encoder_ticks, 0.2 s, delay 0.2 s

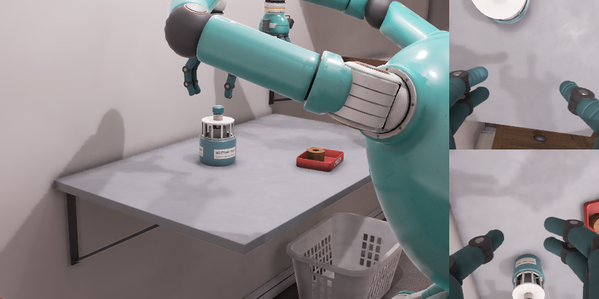R joints 136 66 -79 77 106 -103 -136, 593 -216 954, 1 0 -100, -100 1 -1, 41, tips 0 -30 145, 12 28 147, -12 28 147. L joints 134 58 -73 89 -73 102 -108, 540 112 941, -1 -1 -100, -99 -15 1, 73, tips 0 46 145, 12 -44 147, -12 -45 147. Torso joints 298. Base. Camera -360 1195 1206, 60 -75 -28, -78 -62 2
3592,2794,1154,2926,3250,873,501,41,0,-30,145,12,28,147,-12,28,147,3573,2710,1221,3058,1222,3210,817,73,0,46,145,12,-44,147,-12,-45,147,298,0,0,2048

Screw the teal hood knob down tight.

done
